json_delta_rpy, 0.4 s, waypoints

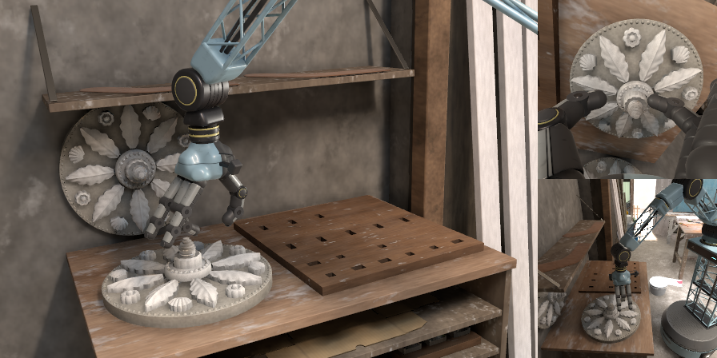R 825 94 148, 1 -1 -100, 21 98 -1, 57, tips 0 -41 166, 30 118 163, 0 39 167, -30 119 161. Base. Camera 36 867 541, 61 -75 -27, -78 -62 -5

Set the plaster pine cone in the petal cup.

{"arm": {"position": {"x": -90.6, "y": -8.3, "z": 38.0}, "rotation": {"roll": 0.1, "pitch": 1.0, "yaw": 0.5}, "grip": 0.46, "thumb": {"thumb_x": 0.0, "thumb_y": -6.1, "thumb_z": 9.3}, "index": {"index_x": 0.0, "index_y": 6.8, "index_z": -6.2}, "middle": {"middle_x": 0.0, "middle_y": 6.0, "middle_z": 9.8}, "ring": {"ring_x": 0.0, "ring_y": 5.0, "ring_z": -4.3}}, "base": {"forward": 0.1, "left": 0.0, "turn_left": 0.0}}
